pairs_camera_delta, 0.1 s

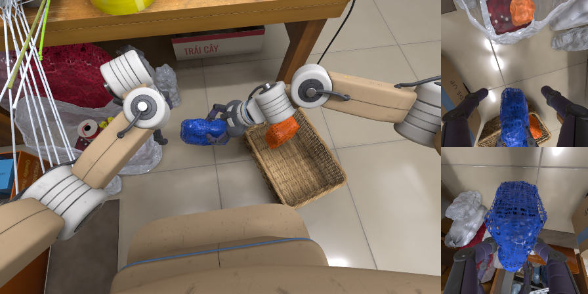R -32 -52 623, -62 16 77, 5 99 -16, 27, tips 0 -25 146, 0 19 147. L -151 -68 610, 5 25 97, 8 -97 25, 88, tips 0 52 146, 0 -52 147. Camera 845, 0 -36 -93

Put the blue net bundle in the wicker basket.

R: position x=+53 y=+5 z=+0 rotation rx=+1.9 ry=+3.2 rz=-5.5 grip=-4 thumb thumb_x=+0 thumb_y=+2 thumb_z=-1 index index_x=+0 index_y=-2 index_z=-1 | L: position x=-23 y=-1 z=+7 rotation rx=+0.9 ry=-2.9 rz=-0.5 grip=+1 thumb thumb_x=+0 thumb_y=+1 thumb_z=+0 index index_x=+0 index_y=+0 index_z=+0
